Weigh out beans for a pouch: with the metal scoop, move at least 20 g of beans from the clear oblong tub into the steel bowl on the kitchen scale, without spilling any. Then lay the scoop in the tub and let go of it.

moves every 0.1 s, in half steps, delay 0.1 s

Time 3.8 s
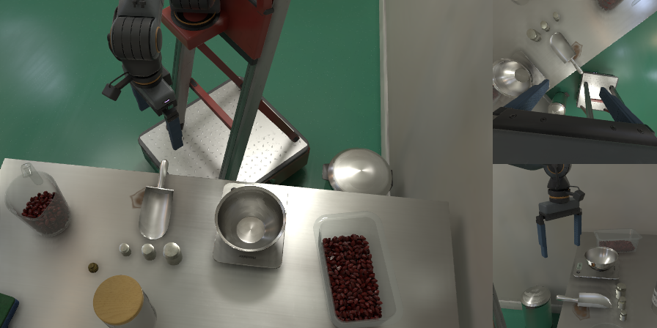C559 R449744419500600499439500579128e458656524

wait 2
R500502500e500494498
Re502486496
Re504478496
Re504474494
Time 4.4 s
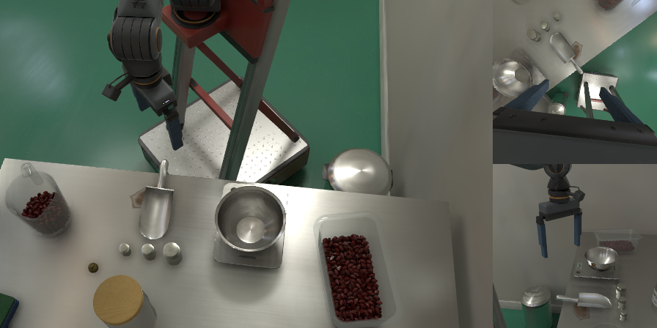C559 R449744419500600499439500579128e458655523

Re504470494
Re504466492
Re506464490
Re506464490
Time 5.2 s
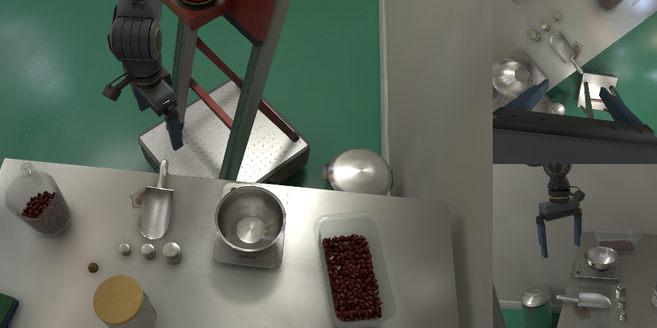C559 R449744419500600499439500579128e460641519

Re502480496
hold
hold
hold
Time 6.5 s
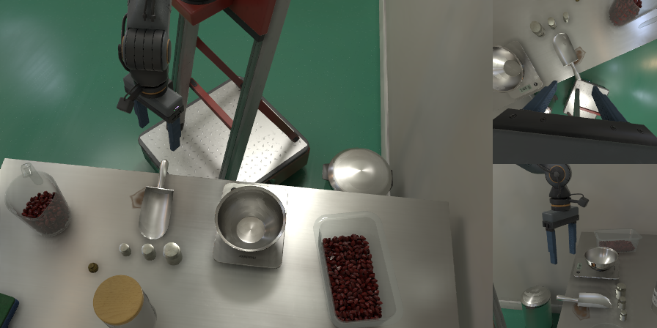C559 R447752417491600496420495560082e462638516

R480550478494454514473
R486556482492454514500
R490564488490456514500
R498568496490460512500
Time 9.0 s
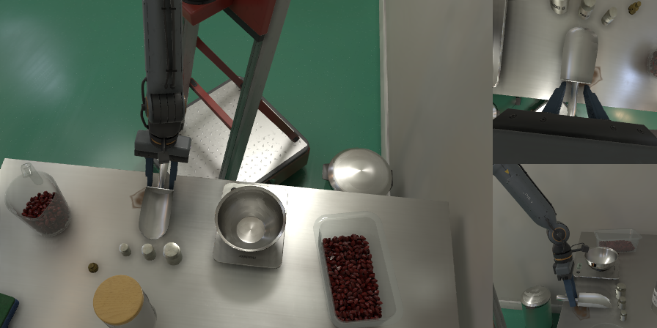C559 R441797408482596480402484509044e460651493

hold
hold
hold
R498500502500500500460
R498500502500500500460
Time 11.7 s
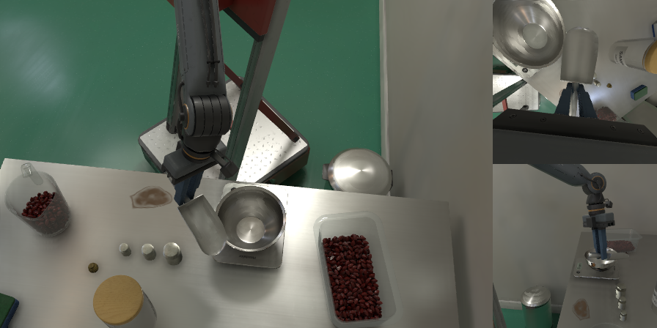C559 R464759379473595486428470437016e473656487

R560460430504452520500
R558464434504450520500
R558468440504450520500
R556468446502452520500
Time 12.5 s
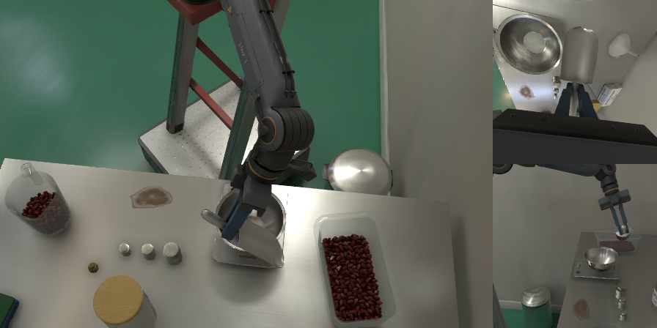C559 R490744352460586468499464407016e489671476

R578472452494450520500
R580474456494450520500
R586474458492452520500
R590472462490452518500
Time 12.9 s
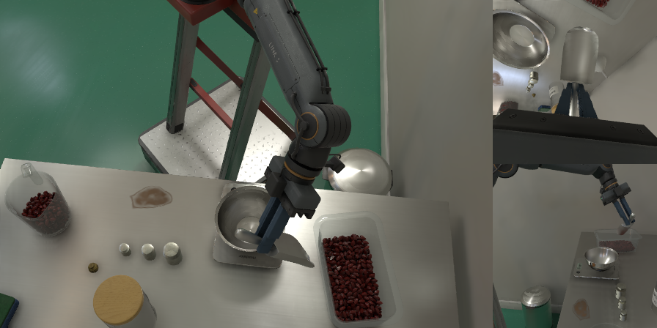C559 R507738342462578451538465414016e496674475

R594476464490450518500
R594474468488450516500
R592478474488454514500
R584480480490458512500
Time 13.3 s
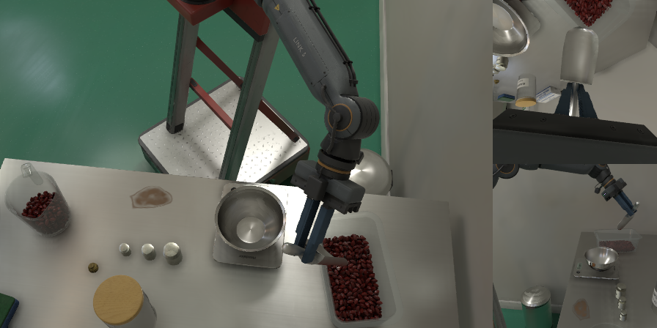C559 R526733334472569434570467436016e502675477

R566484484492468510500
R542488490494478506500
R526494496496488502500
R508496498498494500500
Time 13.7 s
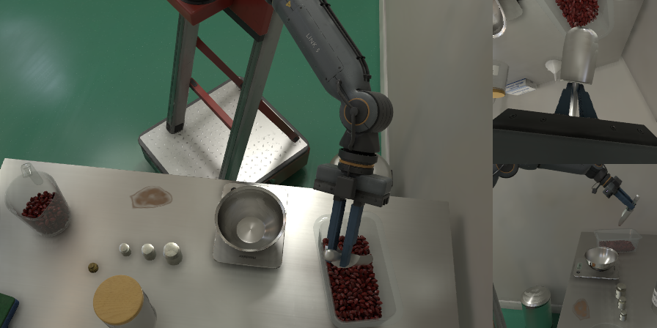C559 R541729331484563424585470457016e505675479

hold
hold
R500500502
R502502500500500502500
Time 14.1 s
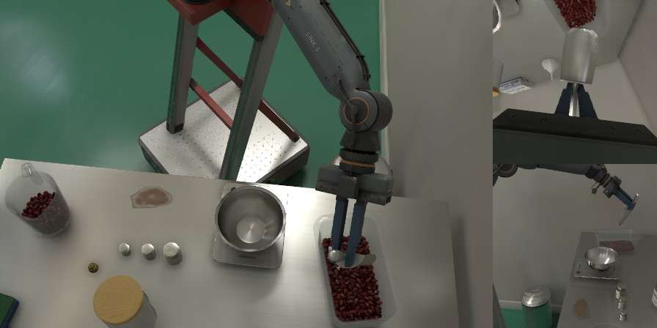C559 R542729331486563423587470460016e504675479

R506508498498496506500
R516520494496490512500
R524528492494484518500
R532540492490478522500
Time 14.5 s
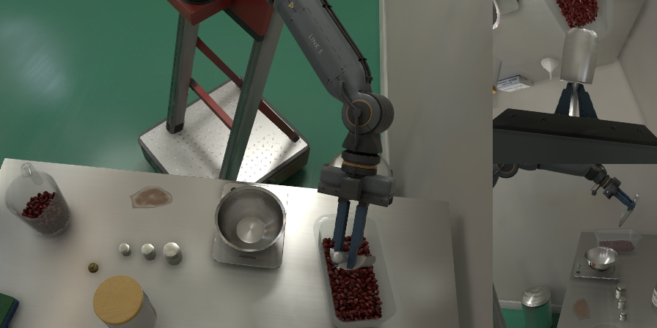C559 R544731330486561422589474463016e505676479

R536548494486474526500
R538554498482472526500
R536558504478472524500
R528556512478474520500
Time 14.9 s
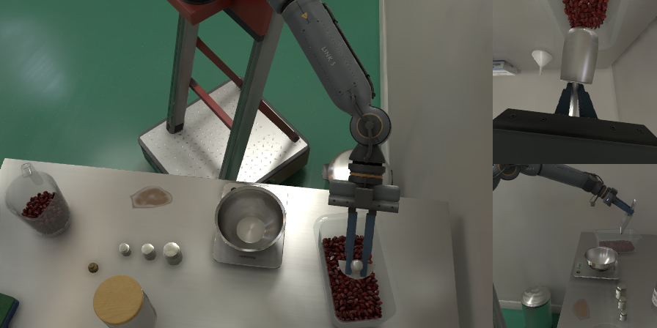C559 R551741329490551414598488482016e509678479

R524556520478478514500
R518552526480484510500
R512548532482490506500
R508540534486494502500
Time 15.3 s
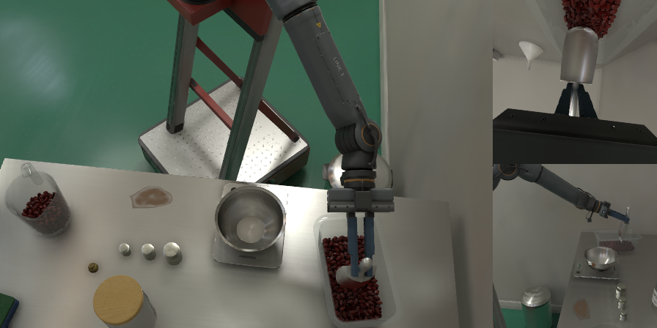C559 R557753332499536407600498498016e510678479

R504534536492498500500
R502530538496500500500
R502528540
R502524542
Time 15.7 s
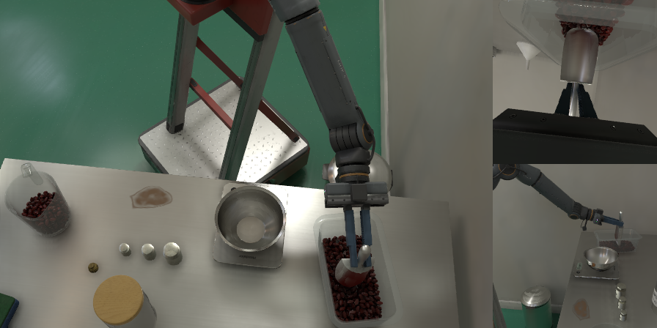C559 R558759340501527404600499501017e512678481

R502518544
R502512542506502500500
R502508538508502500500
R500506528514502500500
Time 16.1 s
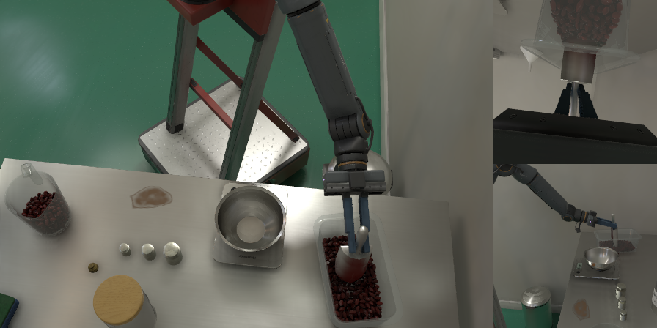C559 R559761349501526404600499501017e513675484

R498504512520504498500
R496504496528508496500
R494504482534510496500
R492504474536508496500
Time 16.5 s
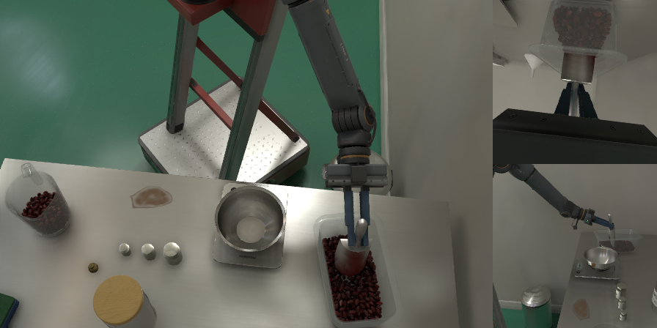C559 R559762351498537407600498497017e513672487

R492506472536508494500
R490506474534510492500
R486508474534514492500
R480506476536518490500
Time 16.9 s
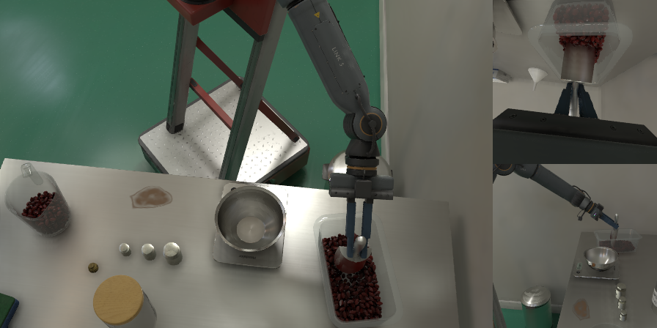C559 R557763345494559419599496490017e511675483

R474506480534522488500
R464504486530528486500
R460500490526532484500
R456500494524534484500
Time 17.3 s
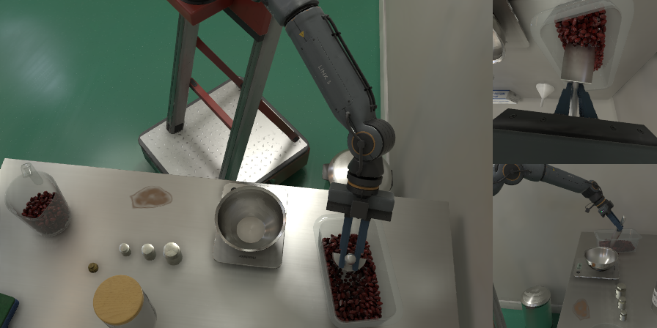C559 R551764340488577437596492472017e510684475

R456498500524536482500
R456500504520536480500
R456500508518536480500
R452500512516534480500
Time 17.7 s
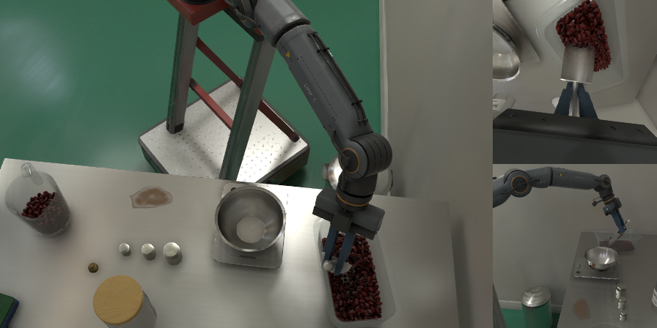C559 R542764340486588455583486446017e507695468

R452504512516534478500
R452500516514532474500
R456502516514530474500
R460496518512526476500
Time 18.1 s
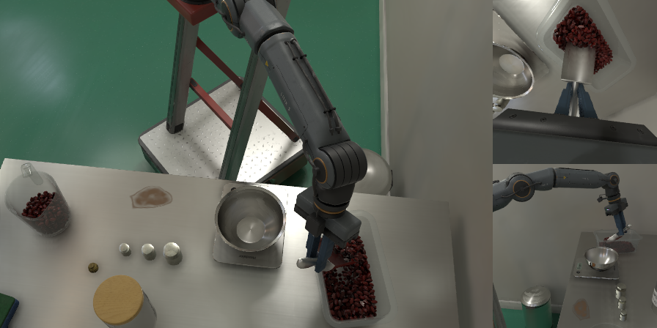C559 R533764343493595468564480426017e500697464

R470498514508520478500
R478496510504512484500
R488498506502508490500
R496498502502504496500
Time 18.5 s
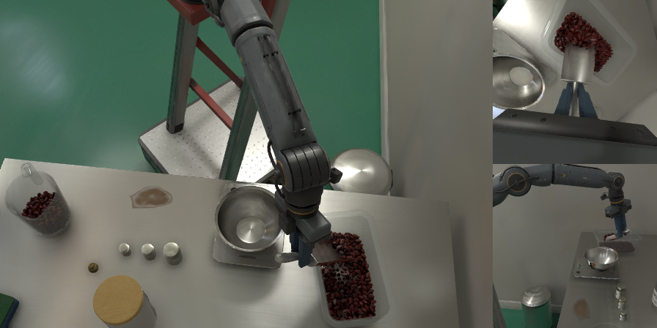C559 R526764345505597474549475416017e493690465

R498498502
hold
hold
R500498500500500498500
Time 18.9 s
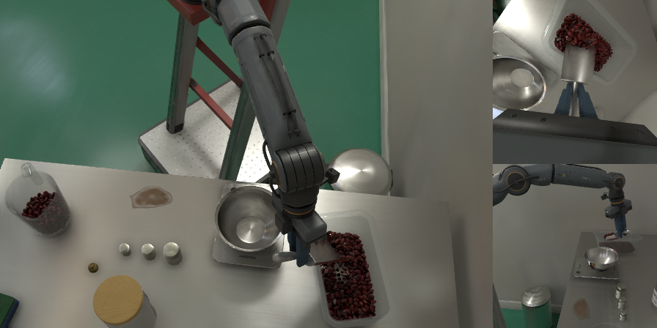C559 R526764346506597475547475415017e492690465

hold
hold
R498500502502502498500
R496500502504506494500
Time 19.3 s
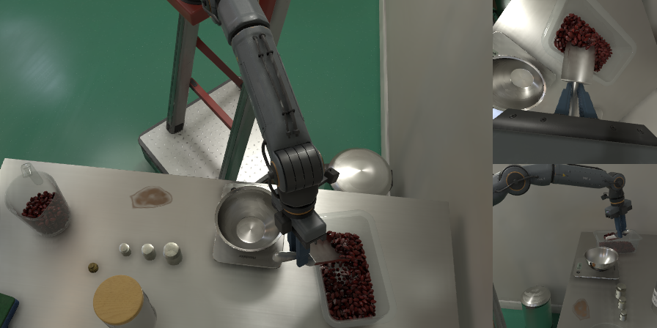C559 R526764346507597475547475415017e492689465

R494502504510510488500
R494504508514516484500
R492508510518520480500
R492508512518522478500
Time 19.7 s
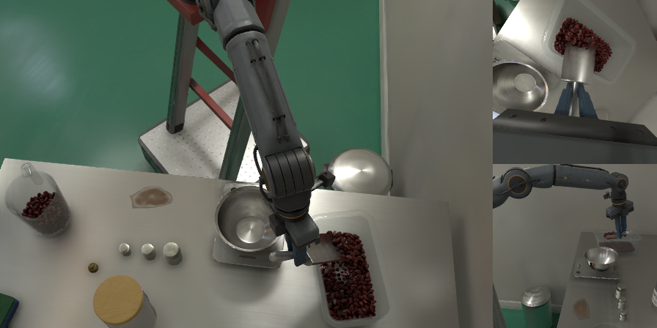C559 R525765347512597481538478410017e490693462

R492510512520522476500
R496508514520522474500
R498510514518522474500
R500508516518520472500
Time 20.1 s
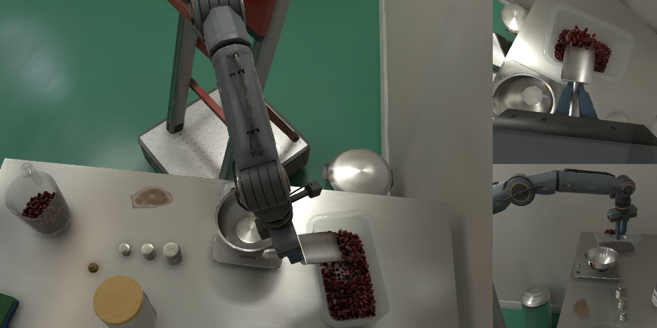C559 R523767349526596491520486403017e484698459

R504506516516520470500
R504504516514520470500
R510492518508520470500
R510488516504518468500
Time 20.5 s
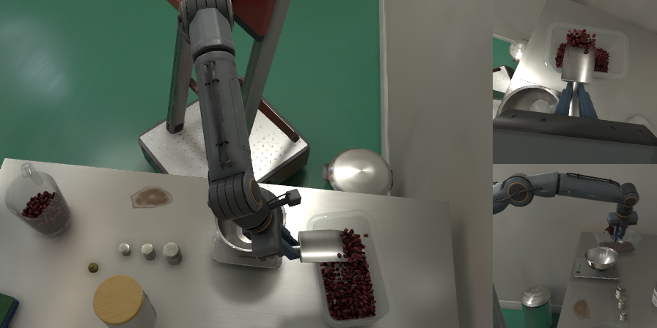C559 R524769353545589497503495400017e478696459

R512482518500518466500
R512480518498520466500
R514476516496518470500
R516478514496516472500
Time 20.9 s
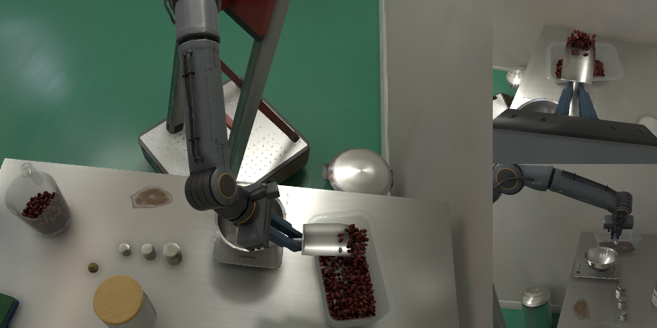C559 R527766356564576490487497401017e473683464

R514480510496512476500
R506482508496510484500
R494488510500508492500
R480494518502510500500
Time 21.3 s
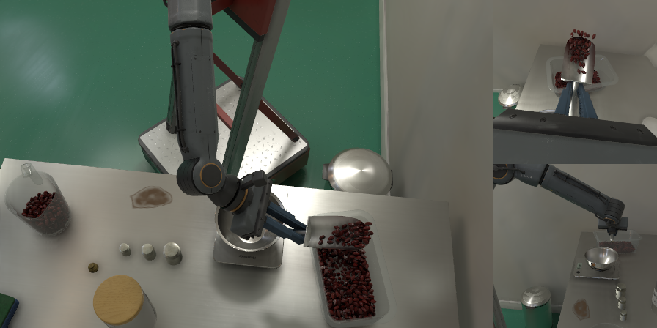C559 R529762358575564481477497403017e470676469

R458502528504516506500
R444502540506522512500
R430504548508526516500
R424508554510528518500
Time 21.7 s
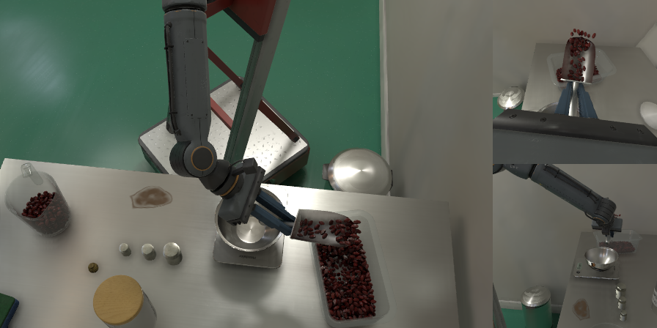C559 R522762364570567474466499406017e468666476

R422508558512528518500
R424506560514526518500
R426502564516524520500
R426500566518522522500
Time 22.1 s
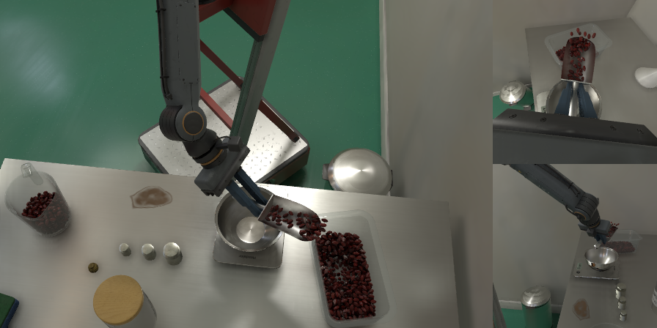C559 R505763376554577466447500415017e466653490

R426498568520522522500
R428500566520522520500
R436500560520520518500
R446498550518518516500
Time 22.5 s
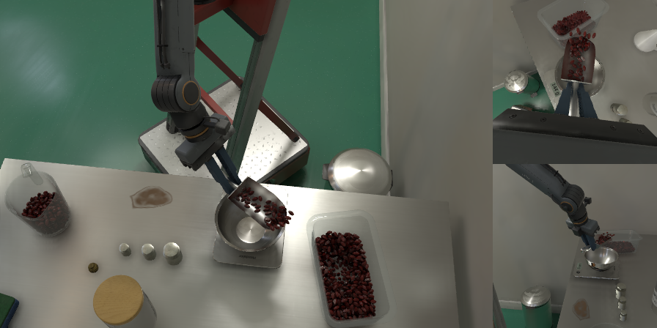C559 R489764390536588470433502426017e465645501

R462498536514512512500
R474498522508508508500
R488500510
hold
